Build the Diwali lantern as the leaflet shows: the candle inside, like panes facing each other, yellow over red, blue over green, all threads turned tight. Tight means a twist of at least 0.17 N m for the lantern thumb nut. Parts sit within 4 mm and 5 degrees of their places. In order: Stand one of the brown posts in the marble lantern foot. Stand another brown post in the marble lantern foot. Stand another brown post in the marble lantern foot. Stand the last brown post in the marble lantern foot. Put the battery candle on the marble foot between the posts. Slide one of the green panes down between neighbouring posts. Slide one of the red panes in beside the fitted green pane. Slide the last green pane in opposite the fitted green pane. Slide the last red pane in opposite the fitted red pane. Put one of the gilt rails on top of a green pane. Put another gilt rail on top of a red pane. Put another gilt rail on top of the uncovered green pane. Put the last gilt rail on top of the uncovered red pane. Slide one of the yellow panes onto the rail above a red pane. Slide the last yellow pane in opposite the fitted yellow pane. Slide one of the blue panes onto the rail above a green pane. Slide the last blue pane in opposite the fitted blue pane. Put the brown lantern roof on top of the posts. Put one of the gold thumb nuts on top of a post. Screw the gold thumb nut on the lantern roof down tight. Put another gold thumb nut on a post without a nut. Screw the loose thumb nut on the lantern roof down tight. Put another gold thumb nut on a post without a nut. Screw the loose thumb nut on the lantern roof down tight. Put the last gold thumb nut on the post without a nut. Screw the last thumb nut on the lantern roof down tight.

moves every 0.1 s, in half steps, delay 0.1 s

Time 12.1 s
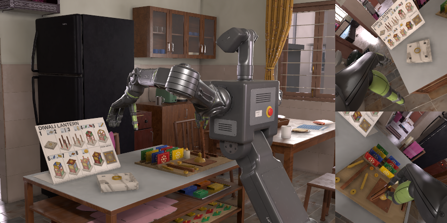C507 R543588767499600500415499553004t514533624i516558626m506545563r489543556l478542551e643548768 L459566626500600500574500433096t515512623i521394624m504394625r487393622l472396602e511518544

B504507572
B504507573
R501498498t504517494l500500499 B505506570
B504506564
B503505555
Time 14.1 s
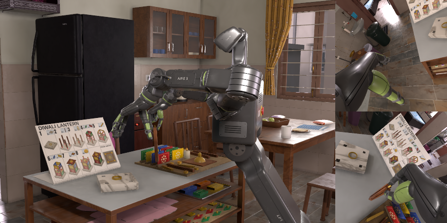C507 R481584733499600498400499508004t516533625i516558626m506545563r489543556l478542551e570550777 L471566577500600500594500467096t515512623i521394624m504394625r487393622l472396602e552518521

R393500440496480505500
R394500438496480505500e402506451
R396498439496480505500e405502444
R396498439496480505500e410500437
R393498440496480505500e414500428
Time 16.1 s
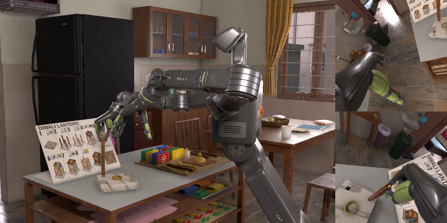C507 R423592700497599489404493472004t516533625i516558626m506545563r489543556l478542551e518555739 L470566577500600500594500467096t515512623i521394624m504394625r487393622l472396602e553518521

R503510500t500517494
R504508501
R503508502
R503508502
R502510501
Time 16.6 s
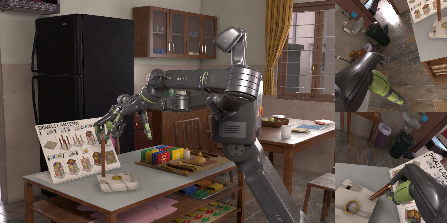C507 R423595700497599488404494472004t515533624i516558626m506545563r489543556l478542551e518556738 L470566577500600500594500467096t515512623i521394624m504394625r487393622l472396602e553518521

R502510501
R503510500
R504508501
R504508501
R503510502
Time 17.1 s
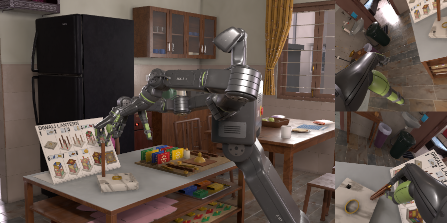C507 R423598699497599488404494472004t515533624i516558626m506545563r489543556l478542551e519558738 L470566577500600500594500467096t515512623i521394624m504394625r487393622l472396602e553518521

R502510501
R502504501
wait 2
Rt501509498i501491497
R503498502t501500500i500499500
Rt500498500i500502500
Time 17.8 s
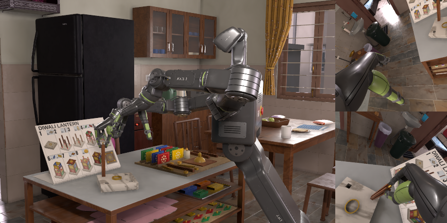C507 R423600699497599488404494472004t515533624i516558626m506545563r489543556l478542551e519559738 L470566577500600500594500467096t515512623i521394624m504394625r487393622l472396602e552518521

R502494501t500496500i500504500
R503478500t500492499i500510499m500500502r500499502l500499501
R506458502500502500500i499509499m500500504r500500504l501497503
R519452514500514500500t500498500i499506499m500500505r500499505l501498506
R536462526500528497500i499501500m500499508r501497505l501499504e523478544
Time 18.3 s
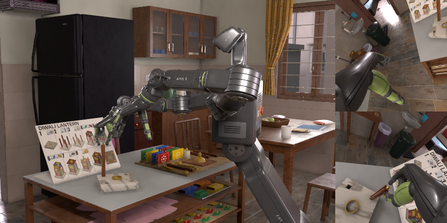C507 R423595700497599489404494472016t515525624i516567626m506545565r489542558l478541552e519557739 L470566577500600500594500467096t515512623i521394624m504394625r487393622l472396602e552518521

R554490541500546497500i500499500r501497504
R567516554500558497500m500500503r500498503l500500502
R574532558501564496500m500500502r500501503
R575532557501564496500i500499500m500500502r500500502
R573532556499564494500r500500502l501500502
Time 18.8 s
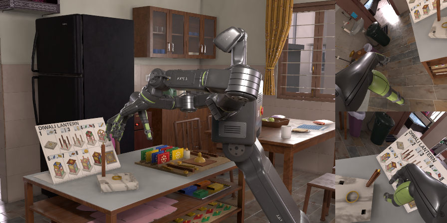C507 R437595711495599490401496516015t515526625i515568625m506544572r490540564l478540557e529557753 L471566577500600500594500467096t515512623i521394624m504394625r487393622l472396602e553518521

R573532556499564494500r500500501
R575534557501564496500
R574532558501564496500e527516517
R574532558500564493500l500499501e522516511
R574534558500566493500e523518509
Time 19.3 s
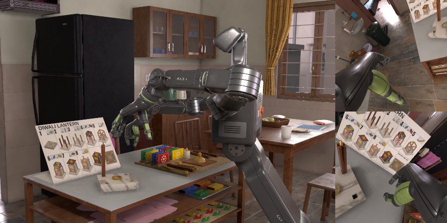C507 R456604726493600493427499569015t515526625i515568625m507544574r490540566l479540559e539562760 L470566577500600500594500467096t515512623i521394624m504394625r487393622l472396602e552518521

R572534557501566496500e523518509
R573532556501564496500
R575532557500564493500
R574532558500564493500
R574534558499566494500e524498515
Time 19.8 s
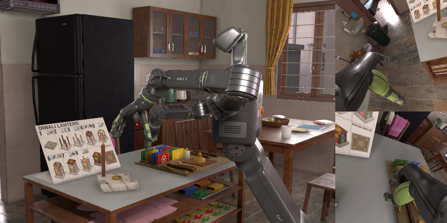C507 R476613742494600497480502598015t515526625i515568625m507544574r490540566l479539560e547567763 L470566577500600500594500467096t515512623i521394624m504394625r487393622l472396602e552518521

R574534558499566494500e522478521
R574532558499564494500e521472522
R572532557499564494500e524474522
R571532556501562496500e528494516
R566536552501558496500e530508509
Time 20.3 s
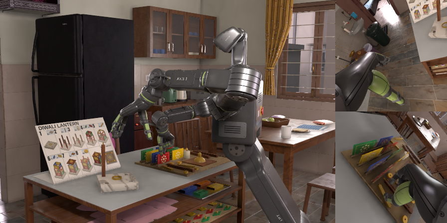C507 R495622758497600499539502592015t515526625i515568625m507544574r490540566l479539560e554564769 L470566577500600500594500467096t515512623i521394624m504394625r487393622l472396602e552518521

R546540536501540496500
R523538516500518497500
R508522503500506500500
hold
R500498500
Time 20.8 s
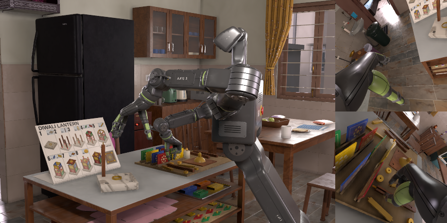C507 R505632766500600500566501575015t515526625i515568625m507544574r490540566l479539560e558567770 L470566577500600500594500467096t515512623i521394624m504394625r487393622l472396602e552517521

hold
R500500500
R500510500
R501520498
R501526498
R501528498
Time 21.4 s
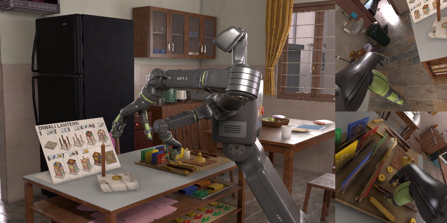C507 R505634765499600500566501575015t515526625i515568625m507544574r490540566l479539560e558568769 L470566577500600500594500467096t515512623i521394624m504394625r487393622l472396602e552517521

R501526498
R500522500
R502512501
R503504500
hold
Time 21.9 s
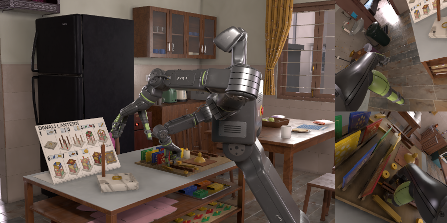C507 R505641765499600500566501575015t515526625i515568625m507544574r490540566l479539560e557571767 L470566577500600500594500467096t515512623i521394624m504394625r487393622l472396602e552517521

hold
R502482501
R502464501
R502456501
R502462501
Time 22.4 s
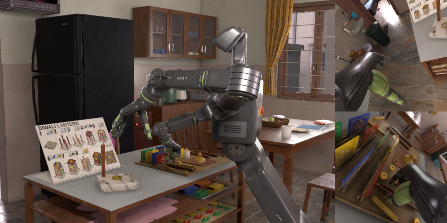C507 R505636765499600500566501575015t515526625i515568625m507544574r490540566l479539560e558569768 L470566577500600500594500467096t515512623i521394624m504394625r487393622l472396602e552517521

R502476501
hold
hold
hold
R504484498
R510470493e504484508
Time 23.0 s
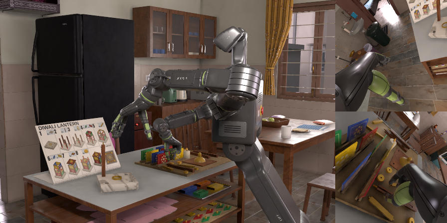C507 R505632765499600500566501575015t515526625i515568625m507544574r490540566l479539560e558567769 L470566577500600500594500467096t515512623i521394624m504394625r487393622l472396602e552517521

R525474476500498500500e512486511
R538490461e516494509
R531510471e510502503
R513524489
R501520498
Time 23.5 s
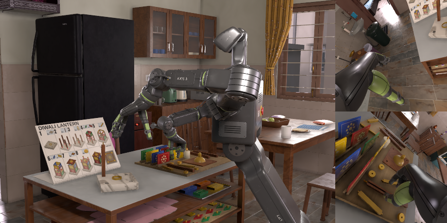C507 R511629759499600500565501576015t515526625i515568625m507544574r490540566l479539560e561565771 L471566577500600500594500467096t515512623i521394624m504394625r487393622l472396602e552518521

hold
hold
hold
R499484504
R493472510
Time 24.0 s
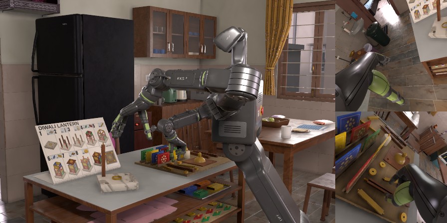C507 R511632759499600500565500576015t515526625i515568625m507544574r490540566l479539560e561566771 L470566577500600500594500467096t515512623i521394624m504394625r487393622l472396602e552517521

R477480525
R465498539
R473516530
R492524511
R502518501
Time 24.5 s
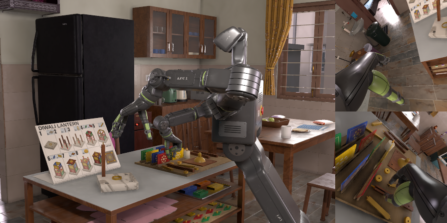C507 R505630765500600500565501576015t515526625i515568625m507544574r490540566l479539560e558565770 L470566577500600500594500467096t515512623i521394624m504394625r487393622l472396602e552517521

R503506500
hold
hold
R503510500
R503520500
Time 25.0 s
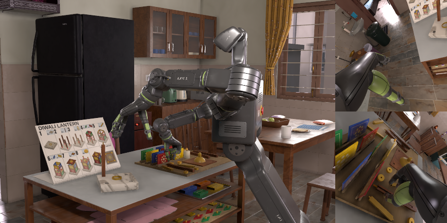C507 R505632765499600500565501576015t515526625i515568625m507544574r490540566l479539560e558566770 L470566577500600500594500467096t515512623i521394624m504394625r487393622l472396602e552517521

R503526500
R500526500
R502526501
R503522500
R503512500
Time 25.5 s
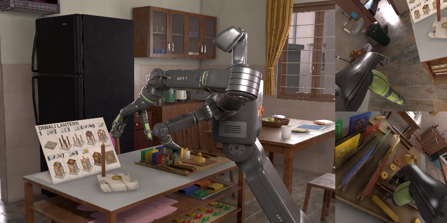C507 R505639765500600500565501576015t515526625i515568625m507544574r490540566l479539560e557569768 L470566577500600500594500467096t515512623i521394624m504394625r487393622l472396602e552517521

hold
hold
Rt500505500i500495500
hold
Rt500505500i500495500
Rt500505500i501494500
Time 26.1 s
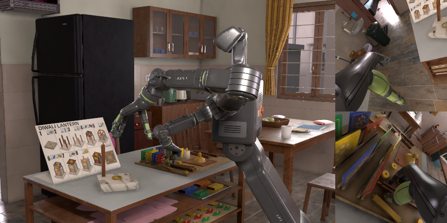C507 R505641765499600500565501576010t515529625i515564626m507544574r490540566l479539560e557570768 L470566577500600500594500467096t515512623i521394624m504394625r487393622l472396602e552517521

Rt500505500
Rt500505500i501494500
R500500500t500503499i500496499l500500499
Rt500504498i500495498m500500498r500500498l500501498
R500496500m500500497r500500497l501500497
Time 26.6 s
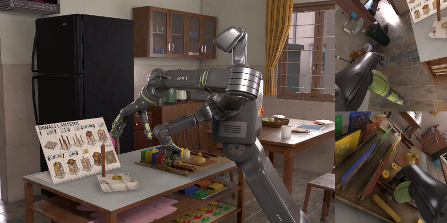C507 R505641765499600500565500576004t515533625i516560626m506544574r490540566l479539560e557570768 L470566577500600500594500467096t515512623i521394624m504394625r487393622l472396602e552517521

R502476501r500500497l501500497e500484507
R502452501m500500497r500500497l500501498
R502426501
R502408501
R502402501i501497499m500500498r500501499l500500499e499438519
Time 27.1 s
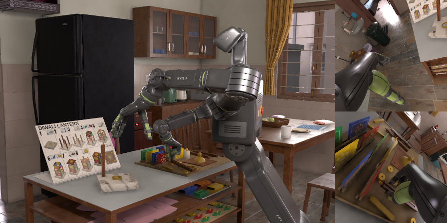C507 R505631765499600500565501576004t515532624i516560625m507544570r490540562l479540556e558566770 L470566577500600500594500467096t515512623i521394624m504394625r487393622l472396602e552518521

R502402501e493414520
R502400501e495406516
R503404500e497410510
R502422501e496424505
R502444501e498444499
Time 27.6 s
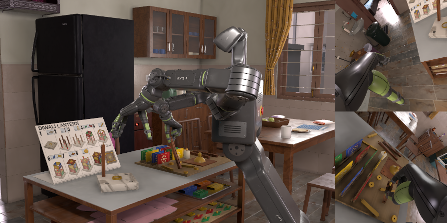C507 R505605765499600500565501576004t515533624i516560625m507544568r490541561l478540555e557545774 L470566577500600500594500467096t515512623i521394624m504394625r487393622l472396602e552517521

R502470501e498472499
hold
hold
hold
R494484491500492500500t501506499i500495499
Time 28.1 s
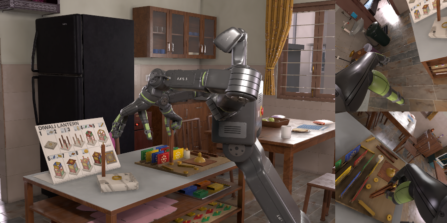C507 R505598765499600500565501576004t515533624i516560625m507544568r490541561l478540555e557537774 L470566577500600500594500467096t515512623i521394624m504394625r487393622l472396602e552518521

R484472478500482500500t502511497i501490497r500501499e486472492
R464476451500462500500t502515495i502485494m500500498r500501498l500501498e462456480
R446486429500446500500t502515495m500500497r500500497l501501498e446446469
R437492420500438503500t502515495i503485494r499501497l501501498e442442461
R437494417502434501500m500500497l500501498e445460460
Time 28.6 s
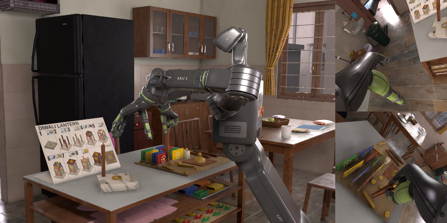C507 R497593755499600500543500591003t515534624i516559625m507544566r490542559l478541553e550529770 L471566577500600500594500467096t515512623i521394624m504394625r487393622l472396602e552518521

R438492418502434501500i502485495r500501498e451476462
R437494420499436502500e457488467
R437494420499436502500e460490466
R437494420499434502500e463490466
R438494418500434503500e467504471
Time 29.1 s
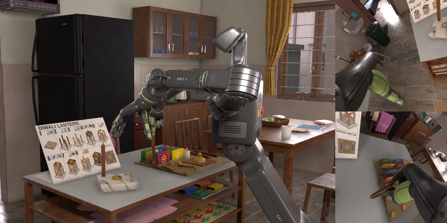C507 R479592733499600500482499598003t515534624i516559625m507544563r490543556l478542551e536522759 L470566577500600500594500467096t515512623i521394624m504394625r487393622l472396602e552518521

R438494418500436503500
R439494421499436502500
R437494423499436502500
R436494421498434503500e474504471
R437494420498434503500e475502470
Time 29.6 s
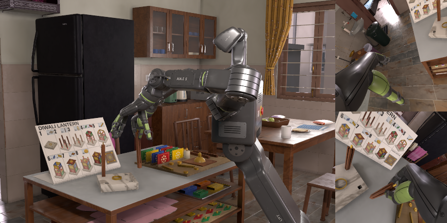C507 R462591710498600500429498570003t515534624i516559625m507544563r490543556l478542551e527523751 L470566577500600500594500467096t515512623i521394624m504394625r487393622l472396602e552518521

R437492420499436504500e475506470
R437494420499436502500e471512464
R436492421499436502500e471514462
R436494421498436503500e470520459
R437496423498436503500
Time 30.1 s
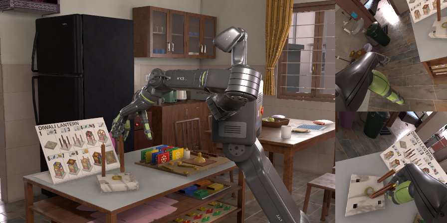C507 R444590688498600499401498516003t515534624i516559625m507544563r490543556l478542551e520525741 L470566577500600500594500467096t515512623i521394624m504394625r487393622l472396602e552518521

R441498428498440503500
R461514452499460502500
R481526479499480502500
R495520496
R500506503
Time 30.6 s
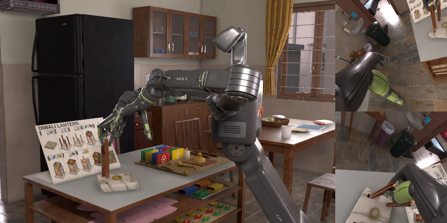C507 R431593671497600498404497472003t515534624i516559625m507544563r490543556l478542551e513533730 L470566577500600500594500467096t515512623i521394624m504394625r487393622l472396602e552517521

R502498504499500502500
hold
hold
hold
R504502501497500500500
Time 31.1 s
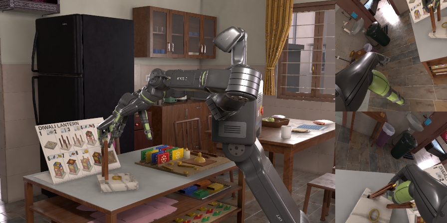C507 R431594672497600498404496471003t515534624i516559625m507544563r490543556l478542551e513534730 L470566577500600500594500467096t515512623i521394624m504394625r487393622l472396602e553517521

R504506501494500501500
R503508502493500500500
R503508502
R503510502497500500500
R504508501
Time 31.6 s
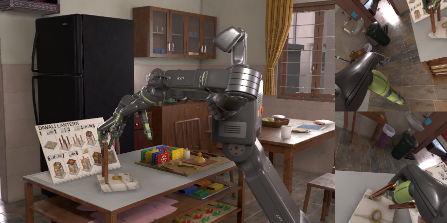C507 R431596672497600494404495472003t515534624i516559625m507544563r490543556l478542551e513536732 L470566577500600500594500467096t515512623i521394624m504394625r487393622l472396602e552517521

R504508501
R503508502
R502508501
R502508501
R502508501
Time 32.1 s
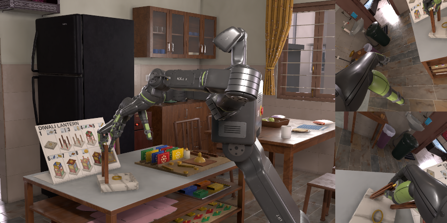C507 R431599672496600493404495472003t515534624i516559625m507544563r490543556l478542551e513538732 L470566577500600500594500467096t515512623i521394624m504394625r487393622l472396602e552517521

R503508502
R504508501
R504508501
R503508500e496502495
R502508501e496500495
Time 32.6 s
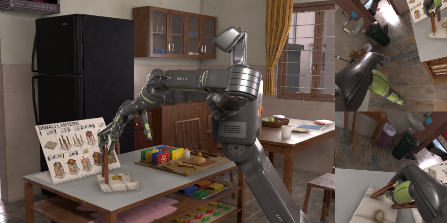C507 R431602672497600493404495472003t515534624i516559625m507544563r490543556l478542551e513540732 L470566577500600500594500467096t515512623i521394624m504394625r487393622l472396602e552517521

R502506501
R503506502
hold
hold
hold
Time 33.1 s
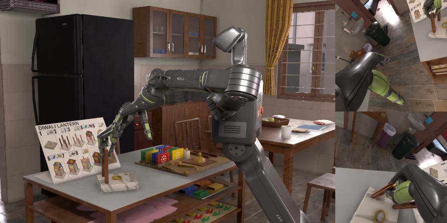C507 R431604672496600493404495472003t516534624i516559625m507544563r490543556l478542551e513540731 L470566577500600500594500467096t515512623i521394624m504394625r487393622l472396602e552517521

Rt501511497i502488496m500501499
Rt500504499i500496499m500500499
Rt500499500i500501500m500499500
R502496501t500497500i500503500m500499501
R503476500t500495500i499505500
R503452502t500493500i499507500m500500502r500499502l500500502
R513432517500506500500t500495500m500500507r500498506l501498505
R527430537500516500500t500498500i500503500m500500505r500500505l500499503e520448534
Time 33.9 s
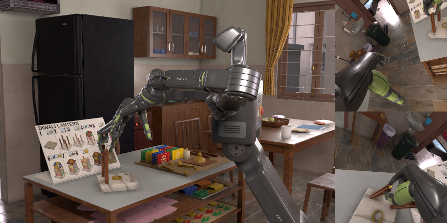C507 R431597672497600493404495472012t515527624i515566626m507544564r490542557l478542552e513538732 L470566577500600500594500467096t515512623i521394624m504394625r487393622l472396602e552518521

R547460571500530500500r500499503l501498505e535454557
R566502600500540497500m499500502r500500502l500499504e550480578
R576522614500546497500l501499503e557492581
R574522616500548497500m500500502r500500502l500500502e559494572
R574524613500548497500m500500502r500500502e561502566
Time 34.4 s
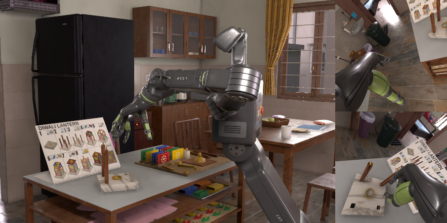C507 R446593695495600494400495505014t515526624i515568626m506543570r490541563l479539559e524529749 L470566577500600500594500467096t515512623i521394624m504394625r487393622l472396602e552517521

R574524613500546497500m500500502e565510564
R576524614500546497500m500500502r500500502e568510559
R577524615501548496500m500500502e567508551
R576524614501548496500m500500502r500499501e571514549
R574524616500548497500e573514543
